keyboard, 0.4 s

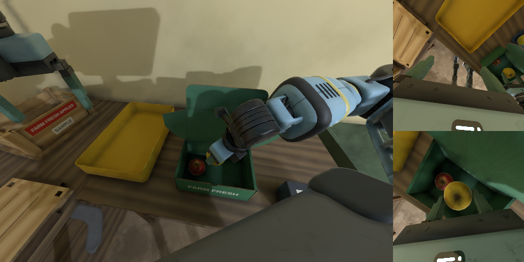R 70 368 246, -20 94 28, 79 -2 61, 63. L -294 161 219, 0 100 0, 94 0 35, 110. Base. Head -20 46. Camera 502, 0 72 70, 100 0 0

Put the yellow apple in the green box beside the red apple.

R> d1 f74 s2 e1 x4
